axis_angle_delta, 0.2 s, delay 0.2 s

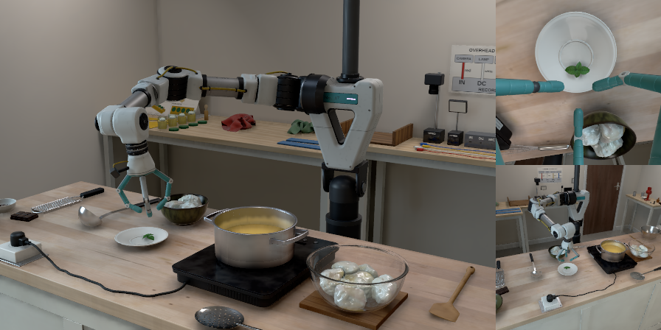R 574 -367 63, -15 5 -99, -75 -66 8, 47, tips 0 -29 169, 25 15 169, -27 16 172. Base. Camera 1867 721 646, -83 -49 -25, -51 86 -1

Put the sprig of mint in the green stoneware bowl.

position: 0.6 0.0 -0.5; rotation: 0.25 0.43 0.87 1.0; gripper: 4.3; thumb: 0.0 0.3 -0.2; index: -0.3 -0.2 -0.1; middle: 0.4 -0.2 -0.4
